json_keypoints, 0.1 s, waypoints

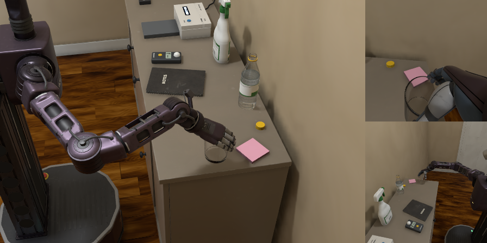R 590 -329 81, 22 38 -90, 87 -50 0, 81, tips 13 -17 100, 18 92 102, 3 92 104, -11 94 100, -24 95 81. Camera 312 -1272 1033, 13 73 -67, 98 -18 0
{"arm": {"points": [563.2, -374.9, 188.4, 546.3, -304.0, 80.6, 633.3, -354.5, 80.7], "thumb": [13.4, -17.4, 100.2], "index": [17.7, 92.5, 102.1], "middle": [3.3, 92.0, 103.9], "ring": [-10.7, 93.6, 100.3], "little": [-23.9, 94.6, 80.9]}}

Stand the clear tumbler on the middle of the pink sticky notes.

{"arm": {"points": [563.2, -374.9, 188.4, 546.3, -304.0, 80.6, 633.4, -354.4, 80.8], "thumb": [10.4, -6.4, 104.2], "index": [19.7, 83.5, 105.1], "middle": [2.3, 83.0, 105.9], "ring": [-12.7, 84.6, 103.3], "little": [-23.4, 94.7, 80.3]}}
